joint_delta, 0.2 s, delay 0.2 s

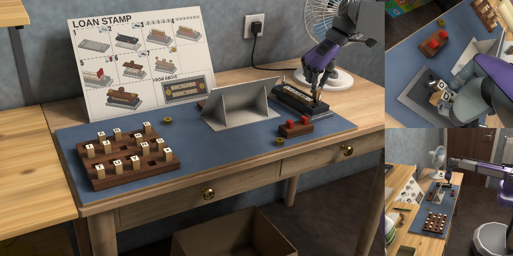R joints 18 84 192 28 -91 -120, 688 -133 93, 16 -15 -98, -12 98 -17, 0, tips 16 34 122, 16 62 122, 7 32 70, -8 29 65, -17 31 57. Torso joints 635. Base. Camera -160 612 566, 80 -33 -50, -38 -93 1

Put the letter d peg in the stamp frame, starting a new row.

R496496499490510494501t502515495i502489497m500500500r500500498l501499502 B500500500
